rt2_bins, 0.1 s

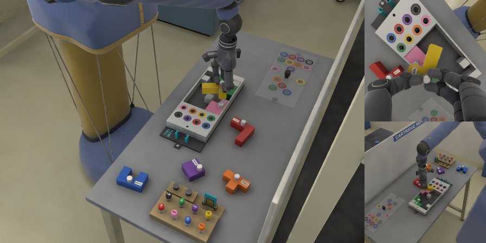R 637 1 968, -1 0 -100, -80 60 0, 3, tips 0 -15 158, 15 13 160, -15 8 159. Base. Camera 1200 -902 1916, -43 52 -74, 76 65 1

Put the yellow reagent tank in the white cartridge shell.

0 119 126 128 128 129 155 255 128 128 128 128 128 128 128 128 128 128 128 128
